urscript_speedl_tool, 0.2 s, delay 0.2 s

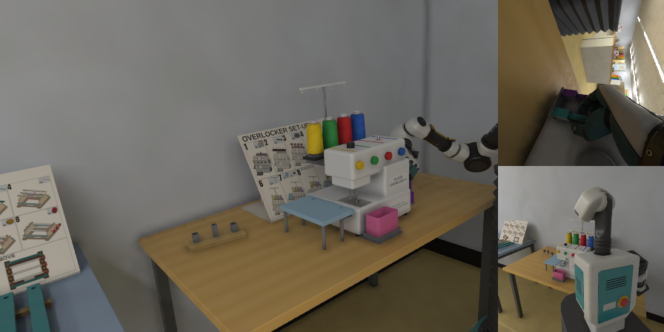R 512 455 1324, -65 70 -29, 41 1 -91, 13, tips 15 27 125, 15 67 126, 7 43 74, -10 40 66, -21 39 59. Base. Camera 1277, -3 25 97, 99 10 0

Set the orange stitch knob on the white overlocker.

speedl(in_tool([-0.035, -0.005, -0.127, 0.00, 0.00, 0.00]), a=5)
rq_move(220)
set_thumb([0.000, 0.000, 0.000])
set_index([0.000, 0.000, 0.000])
set_middle([0.000, 0.000, 0.000])
set_ring([0.000, 0.000, 0.000])
set_little([0.000, 0.000, 0.000])
set_base([0.000, 0.000, 0.00])
